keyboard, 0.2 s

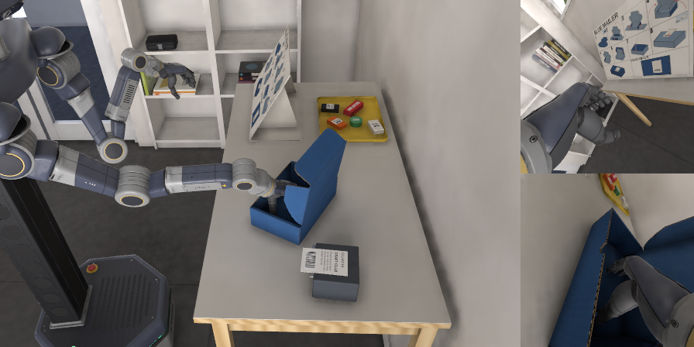R 38 952 938, 20 97 -15, 72 -4 70, 96, tips 15 -12 123, 20 97 126, 4 106 125, -12 107 122, -28 104 102. L -312 806 1427, 16 97 16, -68 23 -69, 57, tips 15 -11 124, 21 -83 126, 4 -83 126, -13 -84 122, -28 -85 109. Base. Camera 1768, -3 65 76, 100 5 0

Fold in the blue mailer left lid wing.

R> a1 r25 w1 x6 thumb -1 -1 -1 index 2 4 -1 middle 0 -5 0 ring 0 -5 0 little 0 -3 2 L> d1
